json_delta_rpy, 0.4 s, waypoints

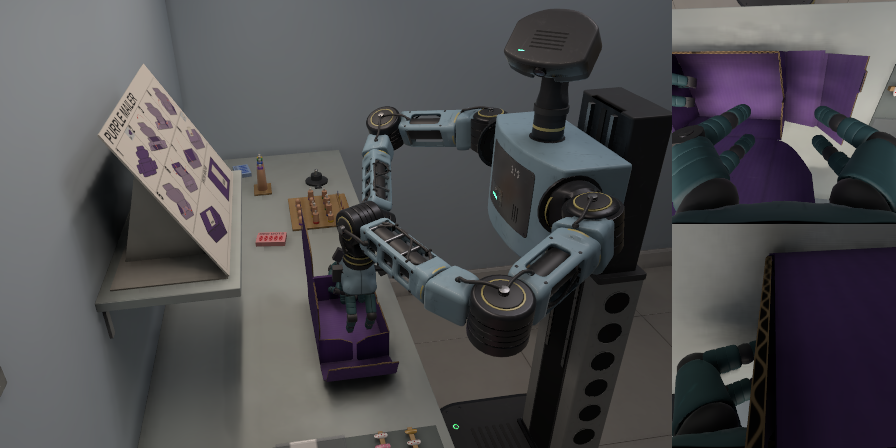R 483 -122 772, 50 4 -87, 0 100 5, 6, tips 19 -13 106, 19 10 104, -19 9 108, -19 -10 108. L 465 115 898, 4 -10 -99, 0 100 -10, 62, tips 19 37 123, 19 -41 126, -19 -41 126, -19 40 125. Base. Camera 603 1024 1620, -10 -87 -49, -99 13 -4

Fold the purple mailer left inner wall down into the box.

{"right": {"position": {"x": 0.0, "y": 0.9, "z": -0.1}, "rotation": {"roll": 0.1, "pitch": -0.3, "yaw": 0.1}, "grip": 0.02, "thumb": {"thumb_x": 0.0, "thumb_y": 1.0, "thumb_z": -1.0}, "index": {"index_x": 0.0, "index_y": -3.0, "index_z": -2.3}, "middle": {"middle_x": 0.0, "middle_y": -17.0, "middle_z": -17.4}, "ring": {"ring_x": 0.0, "ring_y": 17.9, "ring_z": -15.4}}, "left": {"position": {"x": 10.9, "y": 96.5, "z": 7.0}, "rotation": {"roll": -16.6, "pitch": 2.1, "yaw": -0.7}, "grip": 0.29, "thumb": {"thumb_x": -0.3, "thumb_y": -11.9, "thumb_z": -10.0}, "index": {"index_x": 0.0, "index_y": 16.2, "index_z": -11.9}, "middle": {"middle_x": 0.0, "middle_y": 16.1, "middle_z": -11.7}, "ring": {"ring_x": 0.0, "ring_y": -16.1, "ring_z": -11.5}}}
